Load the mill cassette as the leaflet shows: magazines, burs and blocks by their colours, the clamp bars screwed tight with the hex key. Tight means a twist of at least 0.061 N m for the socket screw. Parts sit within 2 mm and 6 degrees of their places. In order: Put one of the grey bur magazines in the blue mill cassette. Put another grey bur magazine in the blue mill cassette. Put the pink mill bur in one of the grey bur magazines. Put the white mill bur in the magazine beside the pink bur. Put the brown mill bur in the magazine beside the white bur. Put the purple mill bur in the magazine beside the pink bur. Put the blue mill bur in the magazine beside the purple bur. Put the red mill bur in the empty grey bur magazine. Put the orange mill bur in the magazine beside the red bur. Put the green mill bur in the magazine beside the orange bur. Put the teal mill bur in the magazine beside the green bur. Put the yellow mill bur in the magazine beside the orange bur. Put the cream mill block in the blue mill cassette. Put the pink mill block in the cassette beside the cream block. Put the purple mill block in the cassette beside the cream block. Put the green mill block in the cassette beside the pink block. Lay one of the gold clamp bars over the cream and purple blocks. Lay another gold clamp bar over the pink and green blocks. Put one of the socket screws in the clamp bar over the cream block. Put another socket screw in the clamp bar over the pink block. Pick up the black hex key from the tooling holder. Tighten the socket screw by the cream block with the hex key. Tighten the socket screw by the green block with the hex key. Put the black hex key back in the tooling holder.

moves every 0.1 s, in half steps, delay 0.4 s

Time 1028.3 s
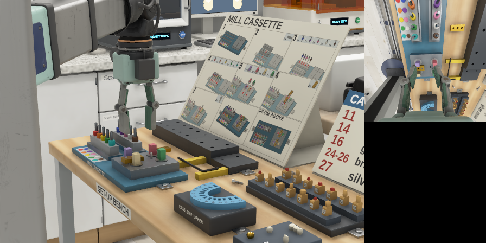C514 R481571530500600500587500550041e472516506

R524574574
R515574549
R509552525
R503526510
hold
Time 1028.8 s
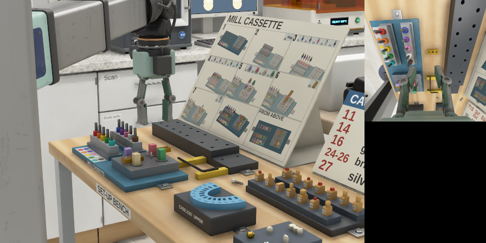C514 R488576554500600499587500549044e480523533

hold
hold
hold
R500508500
R500518498
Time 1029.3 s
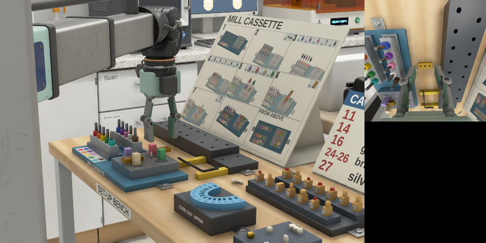C514 R490585559500600499587500549044e481528536

R500532498
R500538500
R500530500
R500516500
hold
hold
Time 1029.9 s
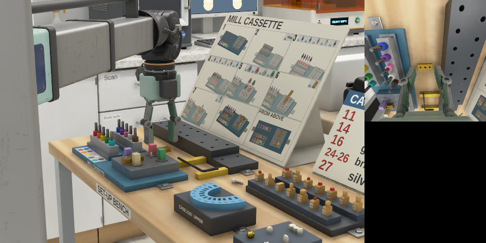C514 R490588559500600500587500549044e481531535

hold
R500500500500502502486
hold
R500500500500500500500
hold
hold
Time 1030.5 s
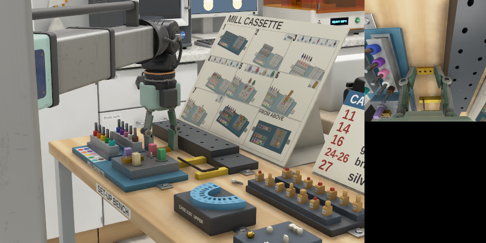C514 R490592559500600500587500549044e481534535

hold
R500494500
R500486500
R501468488
R498448466
R497436440
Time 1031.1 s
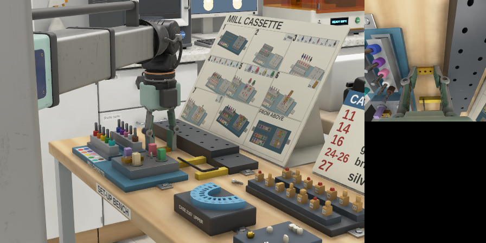C514 R490592559500600500587500549038e481534535

R497440418
R498454406
R497464400
R497476398
R496486396500498500500
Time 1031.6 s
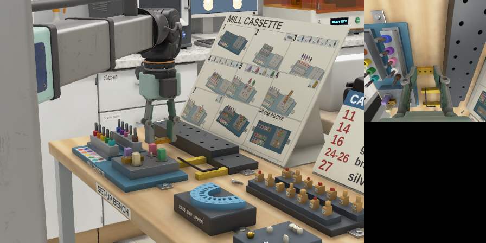C514 R490584554500600500587500549038e481528531

R496500414
R496516446
R500526478498500500500
R502528496
R500520502
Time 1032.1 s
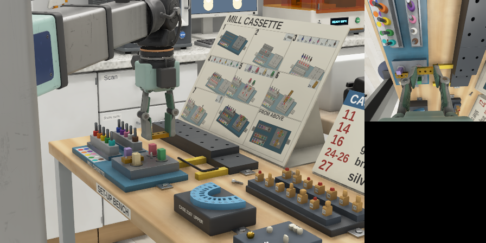C514 R489576531500600500587500549038e479521506

R500512502
hold
hold
hold
R500508500
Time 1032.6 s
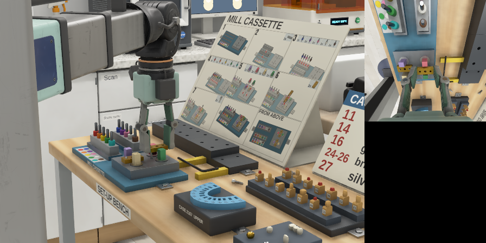C514 R489581526500600499587500550038e479525504

R500516500
R500516500
hold
hold
hold
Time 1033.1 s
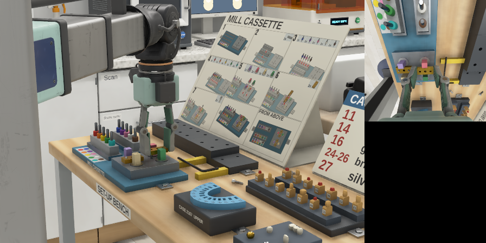C514 R489582526500600500587500550038e479526504

R500500500500500500510
R500500500500500500503
R500488500
R500468500
R515458492500488500478
R544466479500468500500
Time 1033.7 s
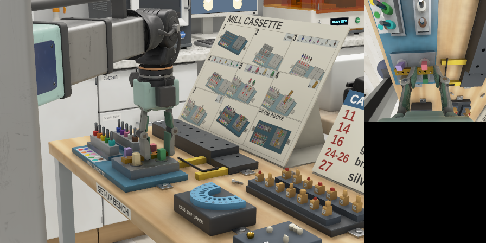C514 R489584526500600500587500550042e479527504

R575484465500454500500
R594498457500452500500
R602508454500456500500
R606516454500460500500
R602526456500456500500
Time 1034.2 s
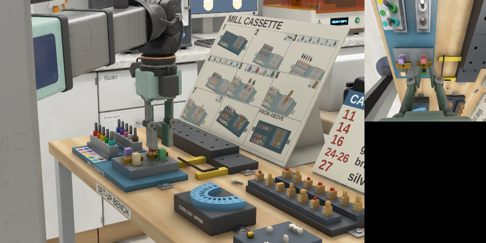C514 R492578525500600500583500555019e481523503

R594540459500450500500
R573542468500454500500
R542532481500470498500
R517516492
hold
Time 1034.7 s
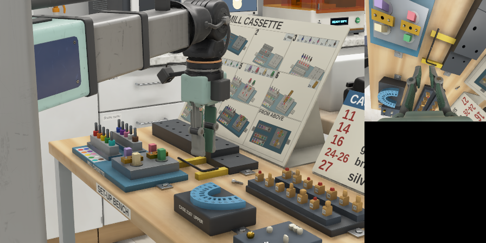C514 R515581515500600500557500582019e503525494

R500502500500500500500
hold
hold
hold
R500508498500492500500
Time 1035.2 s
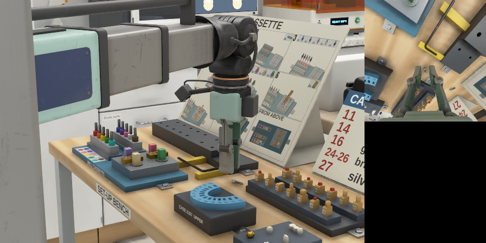C514 R522586512500600500542500591019e508529492

R500516496500484500500
R500524496500484500500
R500526498
R500524500
R500518500
R500512500
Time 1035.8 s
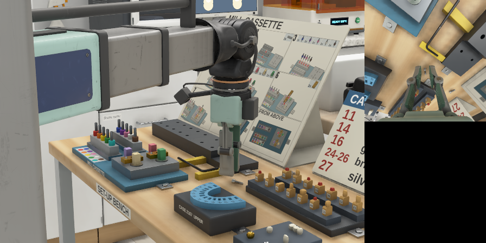C514 R522587512500600500538500593019e508530492

hold
hold
hold
R500500500500500500488
hold
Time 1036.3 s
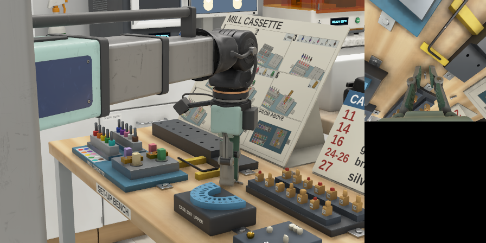C514 R522592512500600500535500594019e508534491

hold
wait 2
R500490500
R498478504504504502500
R494460523520520514500
R489448546537538526500
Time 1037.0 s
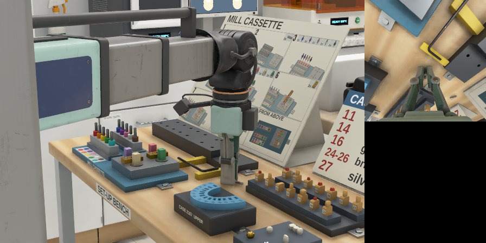C514 R522592512500600500535500594008e508534491

R484444576548550537500
R479448601551554545500
R477458619548552549500
R477468621546552553500
R480482607545550559500
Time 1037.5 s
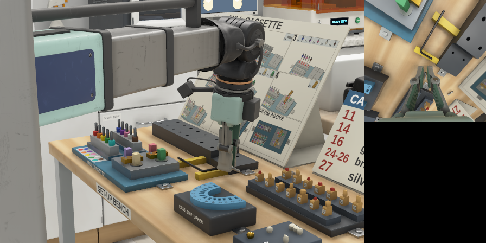C514 R521585516492599514548492587008e510530489

R483494582543546562500
R492508551531532547500
R497518525
R499522508
R498522500
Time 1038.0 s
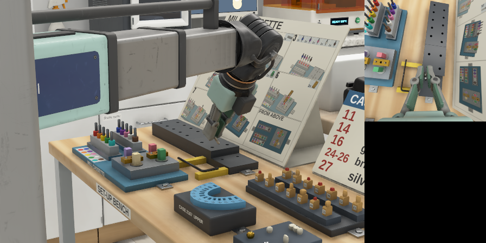C514 R516578541468577556583494556008e518533490

hold
hold
hold
hold
R502500498496500498500
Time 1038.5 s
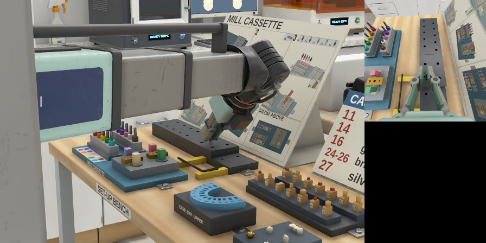C514 R515581544464568563587500549008e520540489

R504500496494500497500
R504500496489500495500
R504502496489500493500
R504502496489500493500
R503502494489500493500
R504502496489500493500
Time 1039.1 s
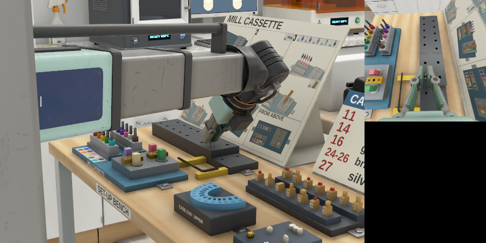C514 R515581544465570562587500549008e520540489

R504502496487500493500
R502502496487500493500
R502502496489500495500
R502502496492500497500
hold
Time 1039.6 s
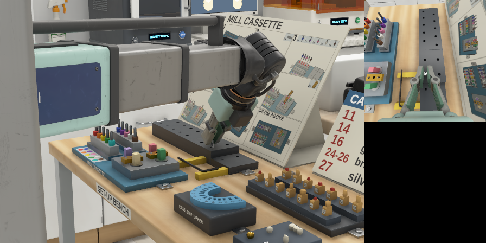C514 R516582543469577555587500549008e518537492

R500500498498500498500
hold
hold
hold
hold
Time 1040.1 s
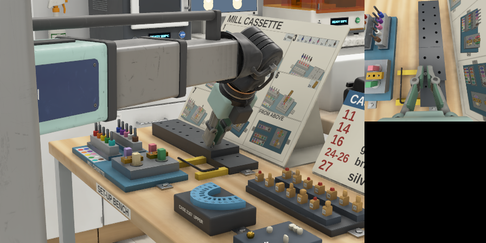C514 R516582542471581551587500549008e518535494

hold
hold
hold
hold
hold
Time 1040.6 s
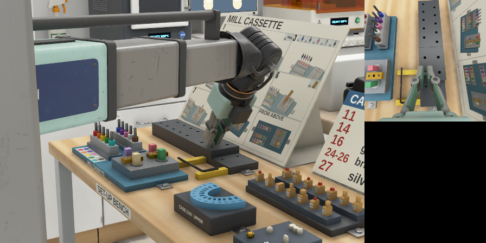C514 R516582542471581551587500549008e517535493

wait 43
R502496500
R500480500
R496462496
R464454480
R429458462498500498500
R399468445496500498500
R388480438496500498500
R384488436
R384494436498500498500
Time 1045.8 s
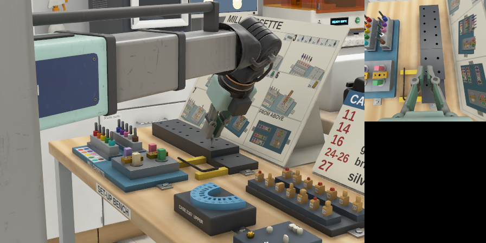C514 R513576540471581551587500549008e513529491

R384502434496498498500
R393512440496500498500
R425520458
R463524478
R489524493
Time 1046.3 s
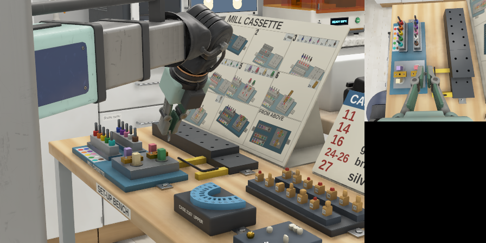C514 R490573527473583549587500549008e489526477

R500520500
R500514500
hold
hold
hold
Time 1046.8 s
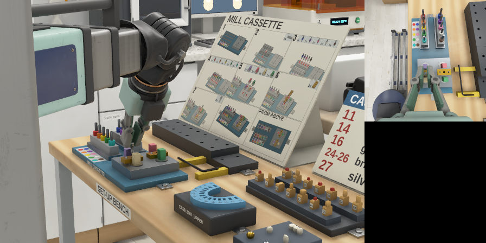C514 R478577520473584548587500549008e480529471

R500500502
R498502502
R498506502
R498510500
R500508500
hold
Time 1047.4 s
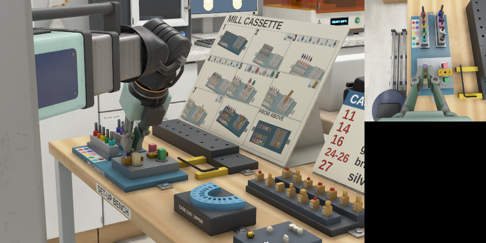C514 R478578520473584548587500549008e480531471

hold
hold
R500502500500500500507
hold
hold
hold
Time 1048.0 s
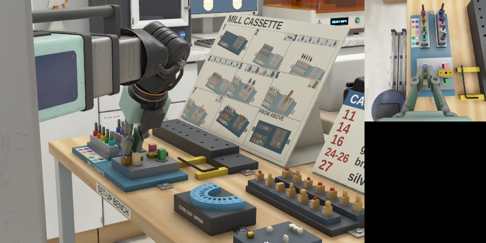C514 R478580520473584548587500549008e480532472

R500490500
R500476500
R522470500492504499504
R560474497475514497500
R598486497467522494500
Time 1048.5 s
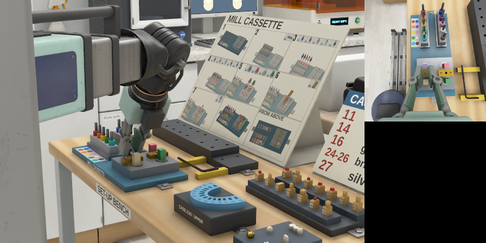C514 R478580520473584548587500549015e480532472

R618496497467522494500
R626504496471520495500
R628508494475516495500
R630508495479516494500
R630510494481514494500
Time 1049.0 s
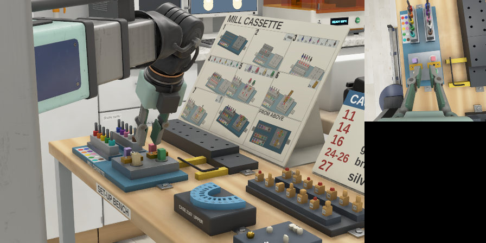C514 R491575520479591537591504540019e489525478

R630512495481514494500
R628514496479514494500
R628516496479516492500
R626520496479518490500
R624528494477520489500
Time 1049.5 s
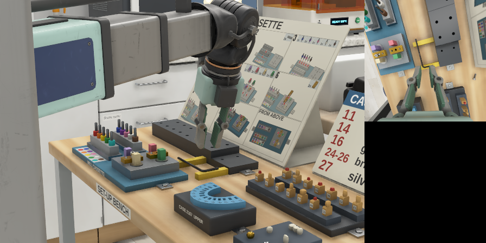C514 R519577519486596524596507529019e511523486

R620538495470526485500
R596538495472524485500
R556528498481516490500
R522514498
hold
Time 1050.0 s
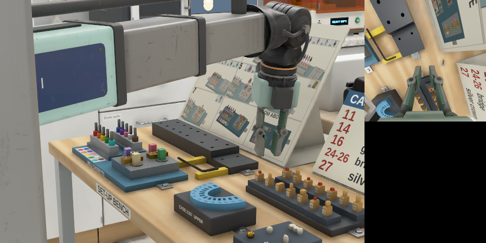C514 R543581518494599511599504516019e528525493

R500502500
hold
hold
R500508500500510500500
R500516500500516500500
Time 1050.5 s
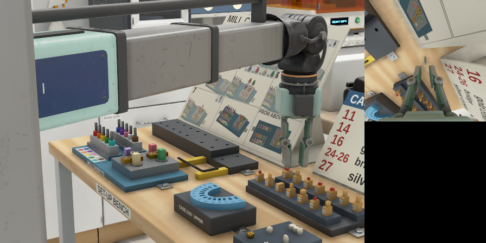C514 R553586518500600500600500507019e536529499

R500524500500516500500
R500526500
R500524500
R500520500
hold
R500506500
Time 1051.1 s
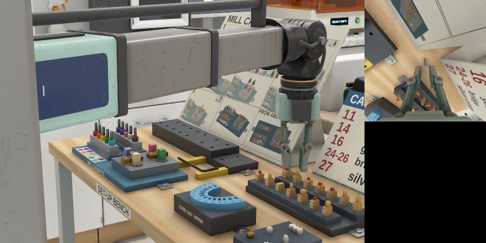C514 R553589518500600500600500499019e536532499

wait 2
R500502500500500500491
R500502500500500500491
R500502500500500500491
hold
R500500500
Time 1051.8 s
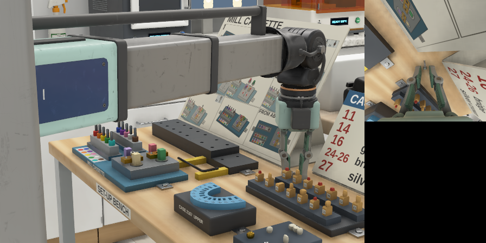C514 R553592518500600500600500498019e536534499

R500500500500500500497
hold
hold
R500494500
R500486500
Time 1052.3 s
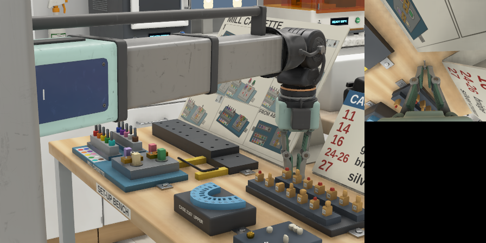C514 R553592518500600500600500498008e536534499

R491470507491488493500
R472456519474468481500
R448448536460454470500
R425450551454450469500
R412460558455452473500
R405468565455456477500
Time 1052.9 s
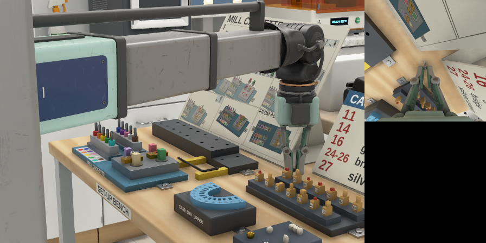C514 R552588519504600495600496505008e533531503

R401474567456458481500
R401478567452460483500
R408486563446458484500
R419496553436456485500
R442506539442462486500
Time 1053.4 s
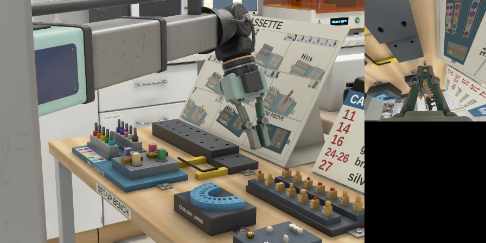C514 R535580530528592472591485540008e510528521

R468516522463476492500
R489522507
R498522500
R500516500
R500510500
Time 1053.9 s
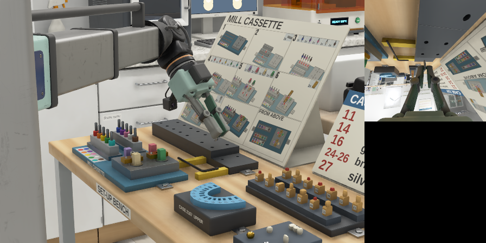C514 R518578541551570449572499570008e481538546

hold
hold
hold
R498500502502500504500
R496500504505500506500
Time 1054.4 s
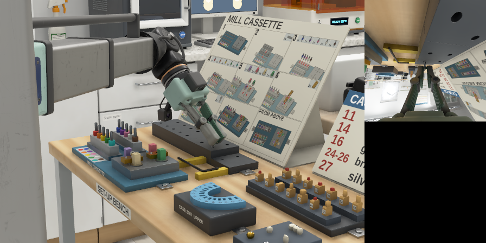C514 R517582541551569449571500571008e480541547

R496500504507500507500
R494500505509500509500
R494502505509500509500
R494502505509500509500
R496502504509500509500
R497502506511500509500
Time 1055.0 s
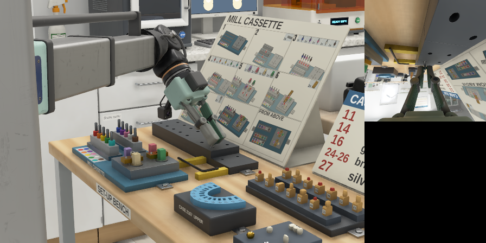C514 R517582542549572450571500570008e481540546

R496502504511500509500
R496502504509500509500
hold
hold
R498500502502500502500
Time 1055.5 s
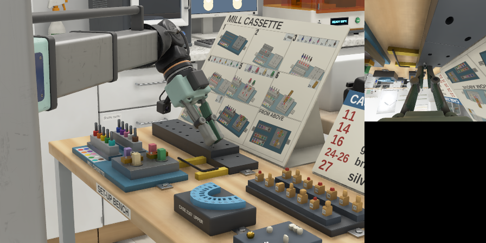C514 R516582543544578456571500571008e483537545

hold
hold
hold
hold
hold
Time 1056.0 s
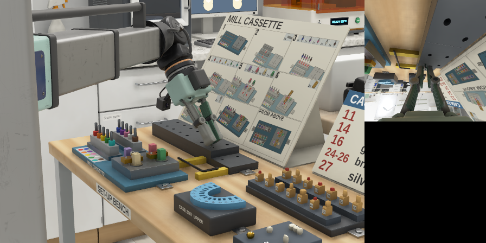C514 R516582543541581458571500570008e484535543

hold
hold
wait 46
R500490500
R500472500
R483456490500502500500
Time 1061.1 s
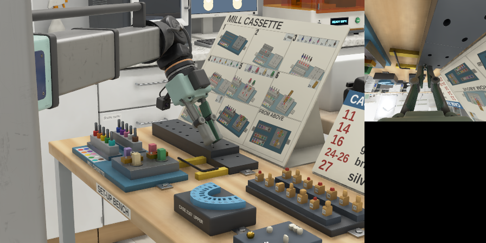C514 R516582543541581458571500570008e484535543

R452452469502506502500
R420460451504508504500
R403472438504508504500
R394488433502508504500
R394502433502510504500
R413514445502510504500
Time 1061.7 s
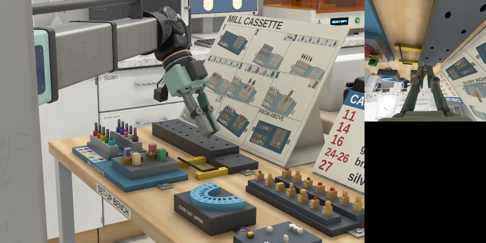C514 R511575540540582458572500569008e479528539

R448522468
R479524488
R496522498
R500516500
R502510500
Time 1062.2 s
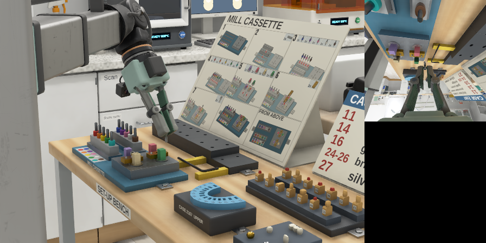C514 R491574527536584458576500564008e463528526

hold
hold
hold
R498502502
R498504502
